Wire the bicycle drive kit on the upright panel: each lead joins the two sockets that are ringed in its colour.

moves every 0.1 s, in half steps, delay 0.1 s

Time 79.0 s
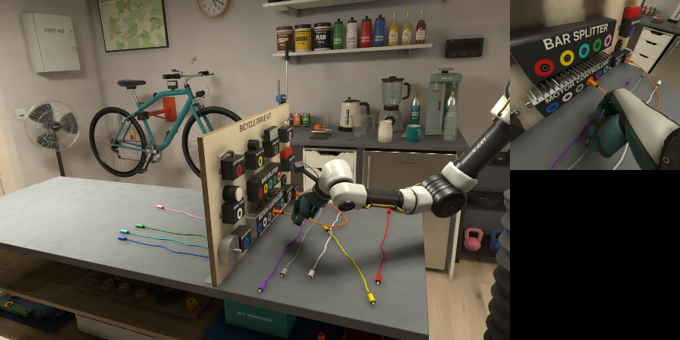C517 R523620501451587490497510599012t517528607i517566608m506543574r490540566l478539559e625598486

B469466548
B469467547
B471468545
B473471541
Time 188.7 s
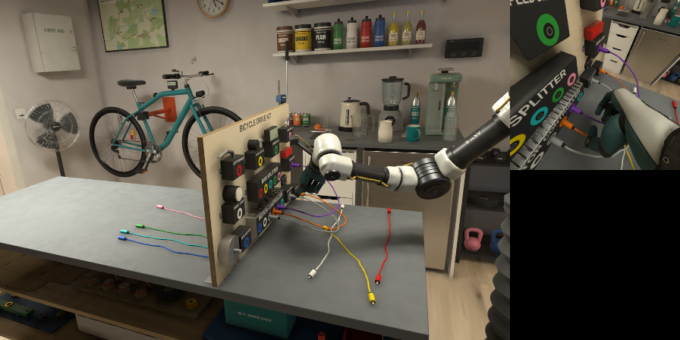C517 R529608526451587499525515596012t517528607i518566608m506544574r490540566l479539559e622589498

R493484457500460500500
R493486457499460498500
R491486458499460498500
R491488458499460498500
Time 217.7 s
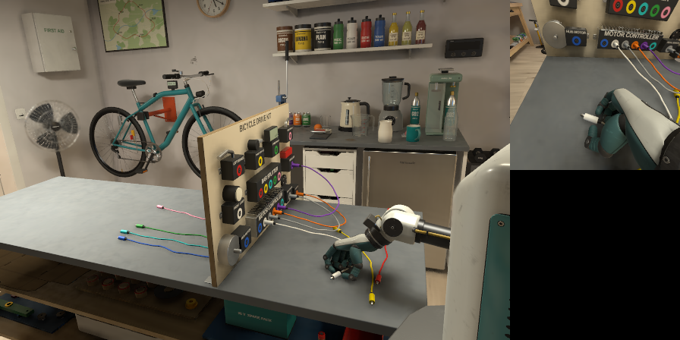C517 R547642460462587469436500577012t518528606i518566607m507544574r490541566l479539559e638599400

Rt500500501
hold
Rt500504501i500496501
hold
Rt499504500i500495500
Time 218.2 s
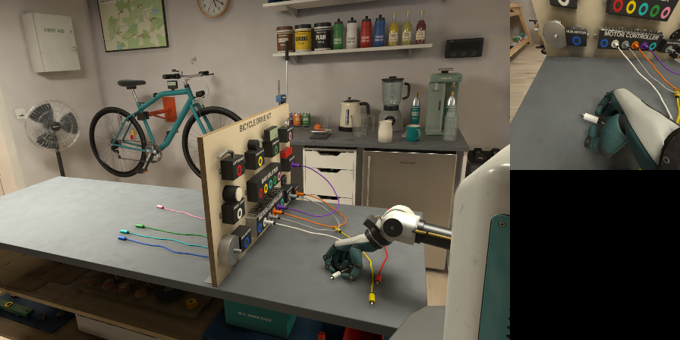C517 R547642460462587469436499577011t518528606i518566608m507544574r490541566l479539559e638600399

Rt499503500i500495500
Ri500495500
Ri500495500
Rt499502500i500495500
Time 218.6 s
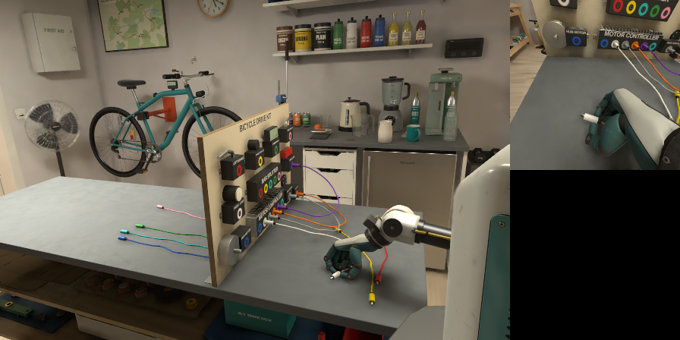C517 R547642460462587469436499577004t518533606i518560608m507544574r490541566l479539559e638600399

Ri500498500
Rt499501499i500499499
Rt500503498i501497498m500500498r500500498l500500498
Rt500505497i501495497m500500497r500500497
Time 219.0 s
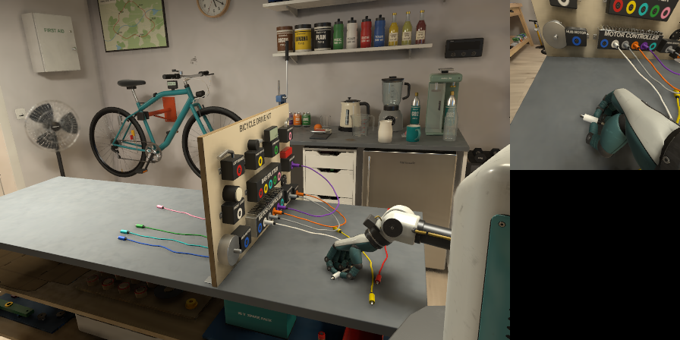C517 R547642460462587469436499577002t518533606i518557608m507544574r490541566l479539559e638600399

Rt500504498m500500497l501500497
Rt500505499i501494498m500500497r500500497
Rt500504499m500500497r500500497l501501498
Rm500500497l500500498
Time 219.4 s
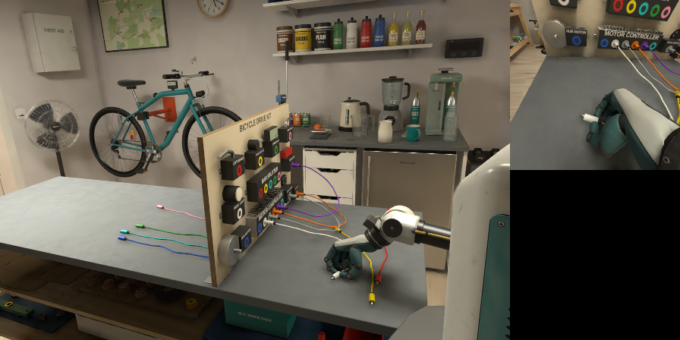C517 R547643460462587469436499577001t518535605i519557607m507544570r490541563l479539557e638600399

Rm500500497r500500497l500500498
R501498497t500507497i501492496m500500497l500500498
R501490497t500509496i501491495m500500497r500501497l500501498
R499480498t501510496i502490495m500500497l500501498
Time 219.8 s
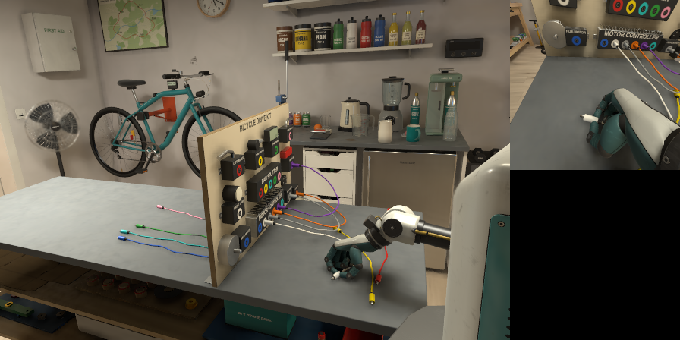C517 R547643460462587469436500577001t518535605i519557607m507544566r490540559l479540554e638600399

R499466498t501508496i502491496m500501498r500501498l500501498
R493454500499504498500t501505498i501494498m500501498r500501498
R485444502499510498500t501504499i500495498l500501499
R471438506497520499500r500501499
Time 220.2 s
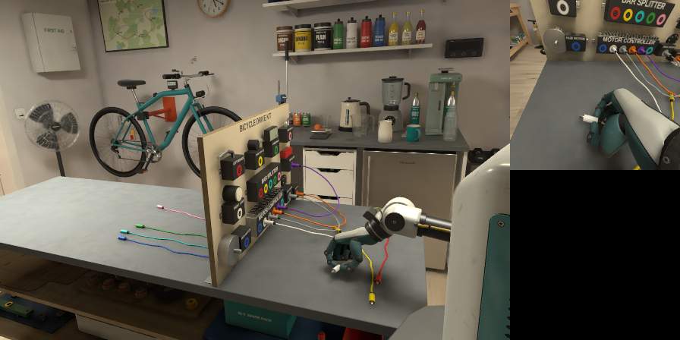C517 R547636461462587469437500578001t518535606i519557608m507545563r490542557l478541551e640596402

R460440508497530499500r500501499
R453444507496536498500t501505498
R455450506496538498500
R456452505497538499500t501507497i501494497
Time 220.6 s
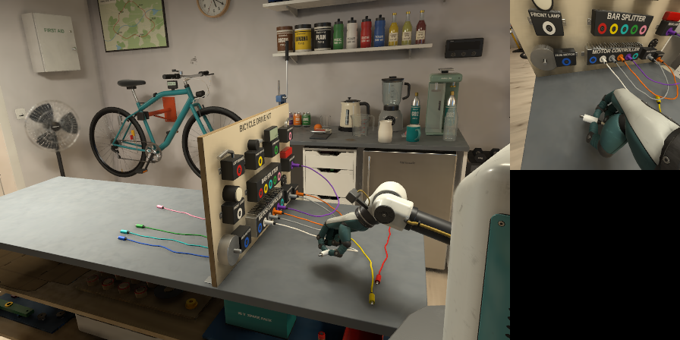C517 R539625462458587475454503589001t518534606i519557608m507545563r490543556l478542551e633602401

R460454503496540500500t501505497i501495497
R462452499496540500500t501506497i501494497
R464450498496540500500t500505498
R466452497497538499500t500506497
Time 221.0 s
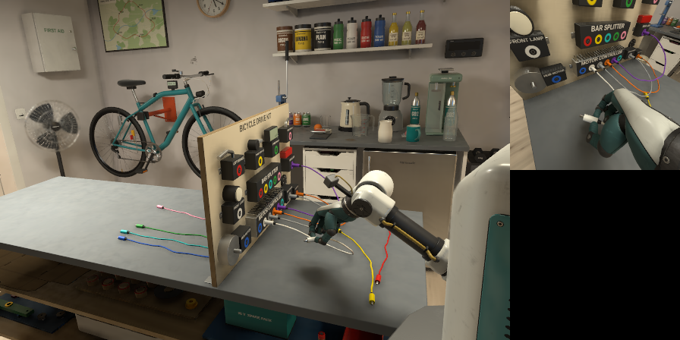C517 R532616464452586485480506598001t518534606i519557608m507545563r490543556l478542551e613613397

R465450496496538500500t501507497i501493496
R464452494496538500500t501508496i501492495
R463450492495538499500t501509495i501491494
R461450489495538499500t502511495i502490494
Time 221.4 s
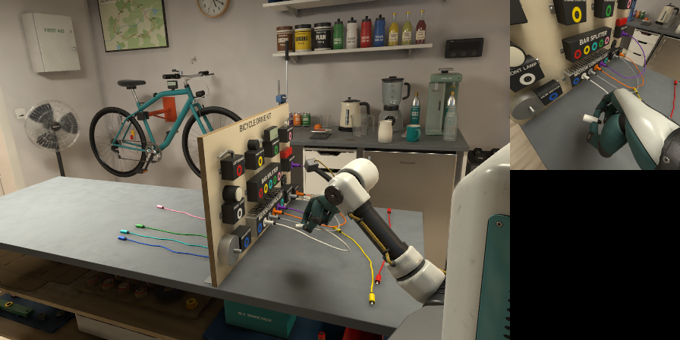C517 R525607464449586496506509599001t518535606i519556608m507545563r490543556l478542551e587617392

R458448488495538499500
R454452486493538497500
R450456486493538497500t501509496i499491495
R438470490493534497500t501505497i498494496
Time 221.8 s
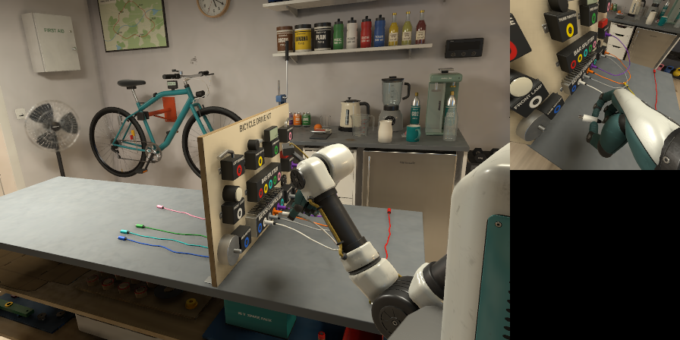C517 R516598462450586505532513594001t518535606i522556608m507545563r490543556l478542551e561612387

R428492501496528498500t501504498i498495497
R429510510499518498500
R442522516
R456520517
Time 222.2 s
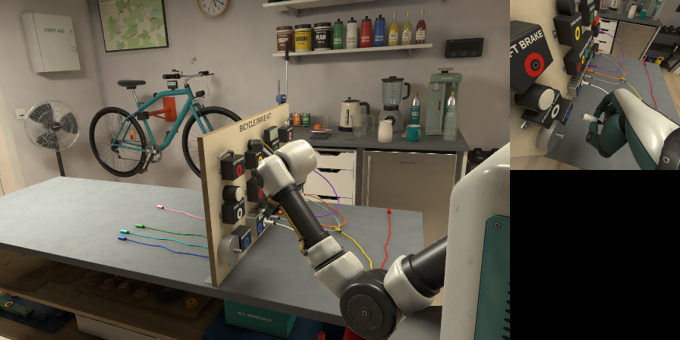C517 R503597463452587511547515587001t519534606i519556608m507545563r490543556l478542551e545603382

R466514513
R476504507
R487500501
hold
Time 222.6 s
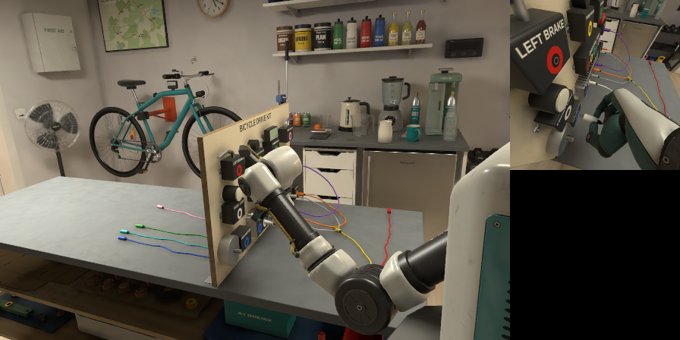C517 R497600466452587511547515587001t519534606i519556608m507545563r490543556l478542551e543601383

hold
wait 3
R502496496
hold
hold
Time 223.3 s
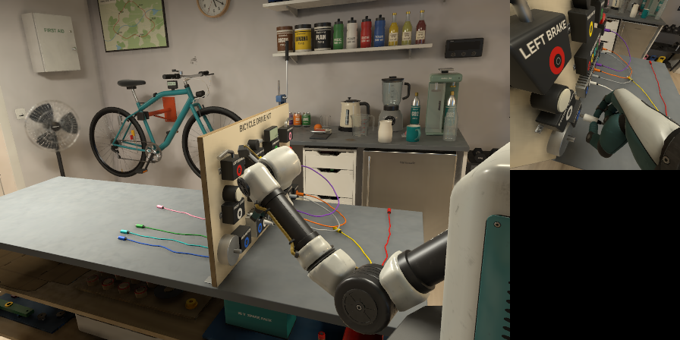C517 R496600466452587511547515587001t519534606i519556608m507545563r490543556l478542551e543601383

hold
R488496500499500498500
R477494504
R474494506
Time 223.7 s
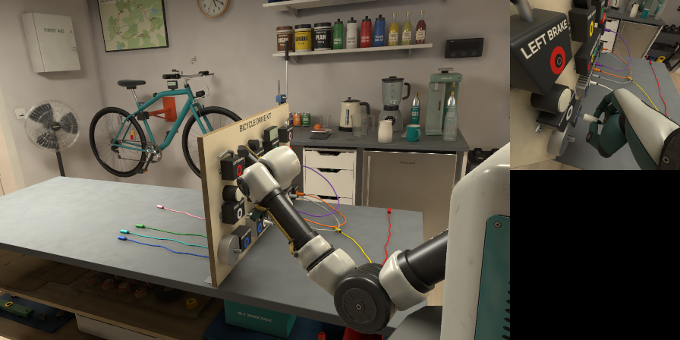C517 R495600466453587511547515587001t519534606i519556608m507545563r490543556l478542551e543601383

R480496505
R485496502
R487494501
R489496502
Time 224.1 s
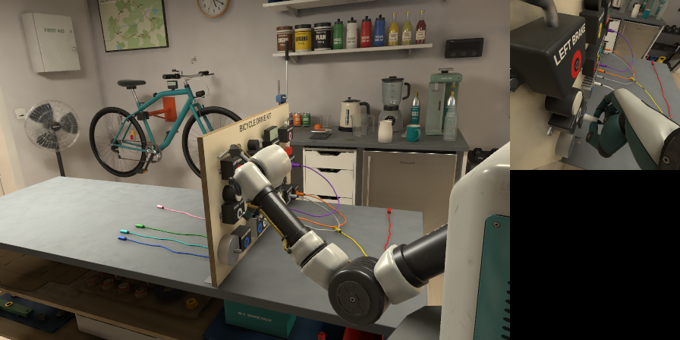C517 R491600468453587511547515587001t519534606i519556608m507545563r490543556l478542551e541598385

R489496502
Rt501505498
Rt501506498i501494497
R495498499t501507497i501492496
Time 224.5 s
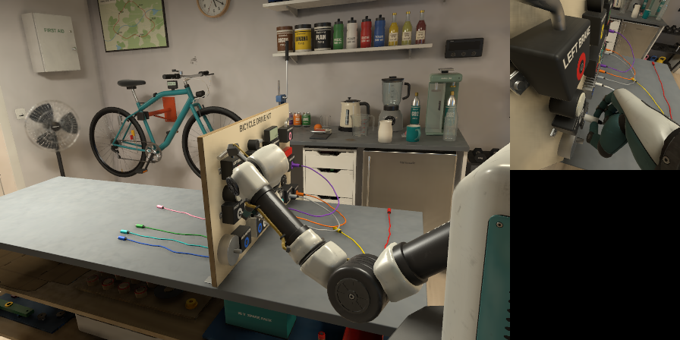C517 R491600468453587511547515587001t518534606i519557608m507545563r490543556l478542551e540597385

Rt502508497
Rt502509496i502491495
R493496500t503514493i503487492m500500501r500500501
R485496502t503521488i504480486
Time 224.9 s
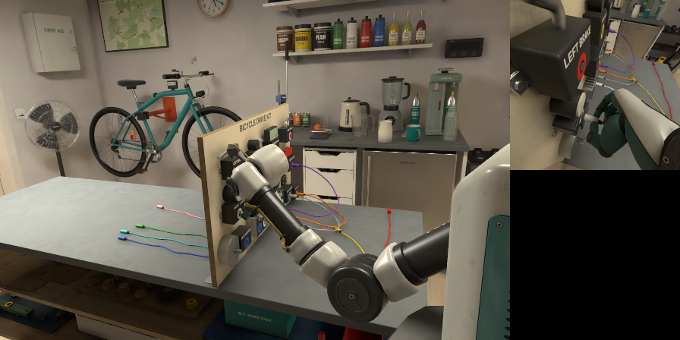C517 R490600468453587511547515587001t518535606i519557608m507545563r490543556l478542551e540597385

R479494503t504522486i505479484
R474492504t504522486i505478484r499501500
R472492503m500500499
R477492500
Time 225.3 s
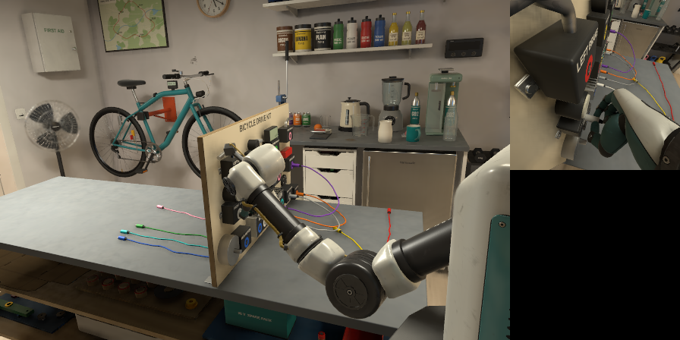C517 R489600469453588511548515586000t516536605i518557608m507545564r490543556l478542551e539596386

R481492500t505521486r500500499
R490494499
R495494499
R495494499
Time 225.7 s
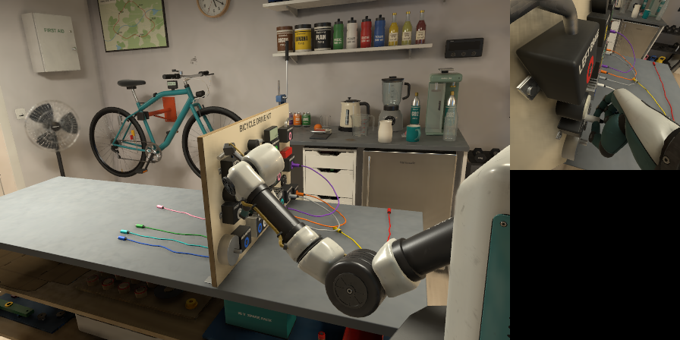C517 R488600469453587511548515586000t515537605i518557608m507545563r490543556l478542551e539595386

R495494499
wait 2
R498494497t503515491i503484490
R501494495t501504498i501496498
Rt500498500i500501500
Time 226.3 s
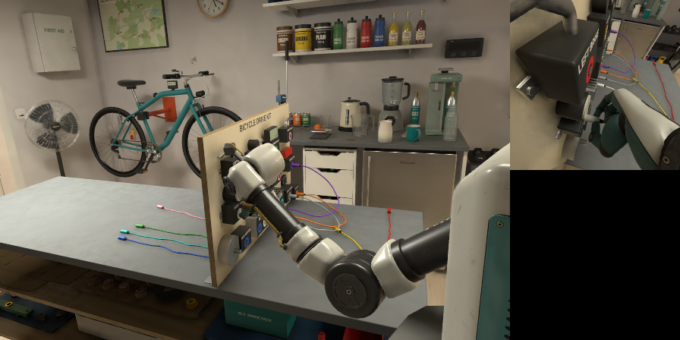C517 R489600469453587511548515587000t515537605i519557608m507545563r490543556l478542551e539596386

Rt500496500i499503500
R501494495t500494500i499506499m500500501r500499501l500500501
Rt501494501i499506499m500499505r500498504l501498503
R504492495t501497501m500498507r500499503l501497504
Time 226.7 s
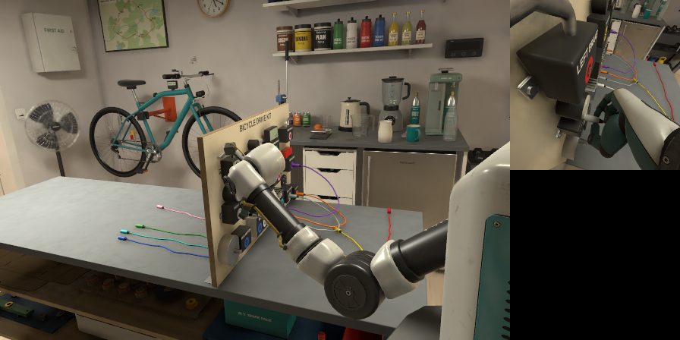C517 R489599469453587511547515587005t515533605i518561608m507545563r490543556l478542551e539596386

R507488496t502499501i500501500m500498508r500499506l500499504
R511478496m499500506r500499505l500499503
R516468495i500499500m499501504r500500504
R524450493r500500502l501500502
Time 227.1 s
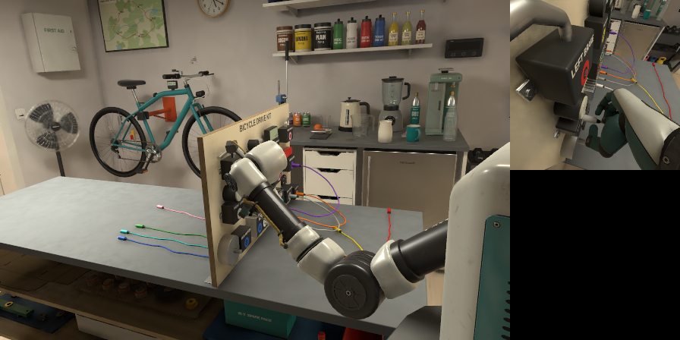C517 R490597469453587511547515587009t517530606i518565608m507543572r490541562l478540556e539596386

R533430492t500498500i500501500m500500502r500500502l501500502
R538410498507496500500m500500501
R536398506513494499500l500500502
R525388511518492499500r500500501
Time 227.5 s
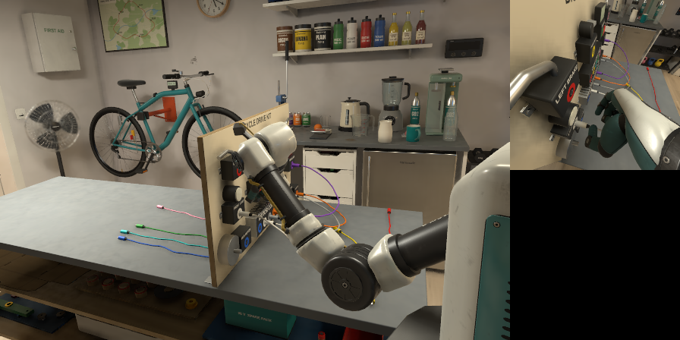C517 R496585468452587512547514587011t517528606i518566608m506543574r490541565l479539558e539593389

R513384511521490499500
R507382508521490499500
R504382502521490499500
R502380496521490499500
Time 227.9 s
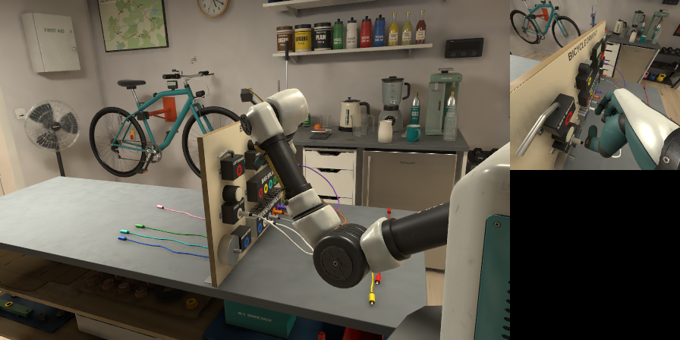C517 R499564471452585520541502591012t517528606i518566608m506543574r490541566l478539559e535585395

R499382491521490499500
R500386484520492498500
R497392479518492499500
R497408476515494498500
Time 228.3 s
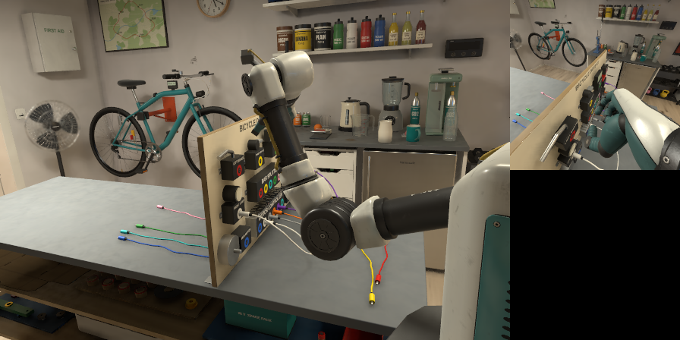C517 R500541471451583528535489593012t517528606i518566608m506543574r490541566l478539560e530574399

R497426479512496500500
R499444482509498499500
R500456484506498499500
R500472488504498500500
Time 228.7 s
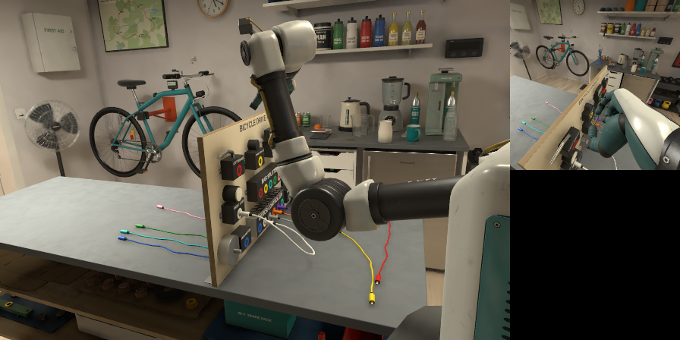C517 R499526467451580533532481593012t517528606i518566608m506543574r490541566l478539560e526564398

hold
hold
R500498496500500500500
hold
hold
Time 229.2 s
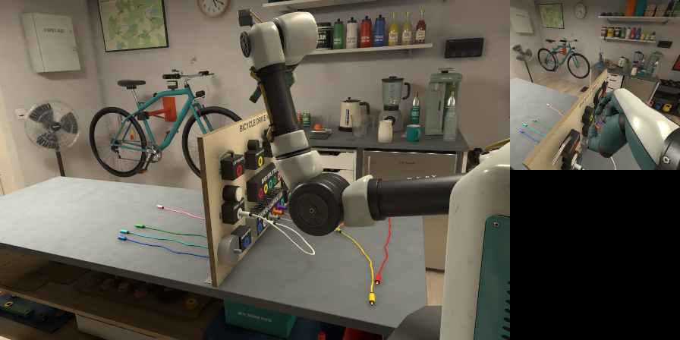C517 R499523466451580534531480593012t517528606i518566608m506543574r490541566l478539560e526563398

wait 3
B501501500
B504502500
R498496497 B509505500
B514508500
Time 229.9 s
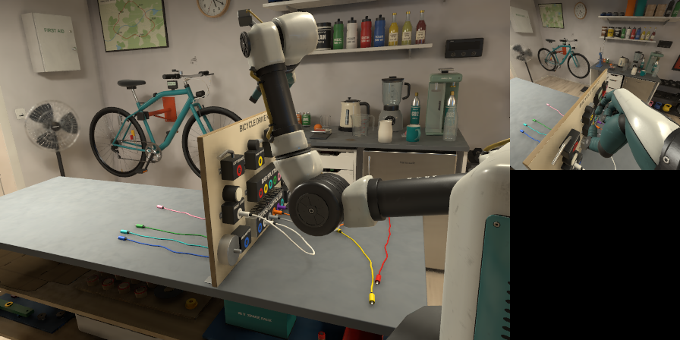C517 R499523466451580534531480593012t517528606i518566608m506543574r490541566l478539560e525563398

B518511500
B523513500
B527516500
B531518500
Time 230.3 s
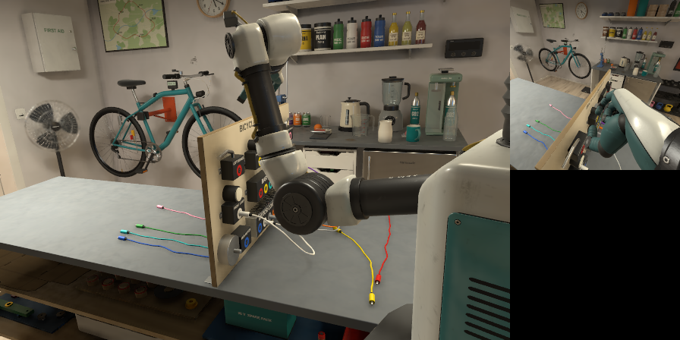C517 R491523468451580534531480593012t517528606i518566608m506543574r490541566l478539560e517563400

B535520500
B539522500
B542524500
B544525500
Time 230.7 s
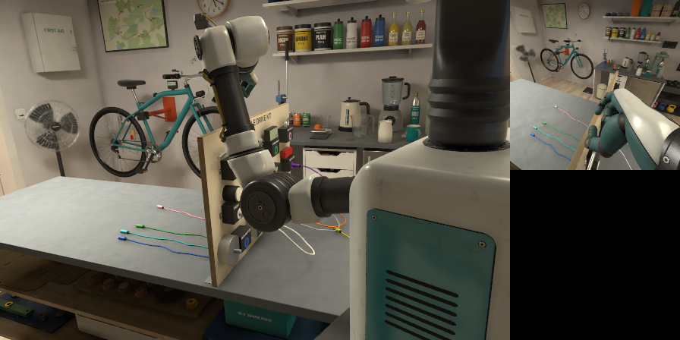C517 R475523473451580534531480593012t517528606i518566608m506543574r490541566l478539560e502563405

B546527500
B549528500
B550529500
B551529500
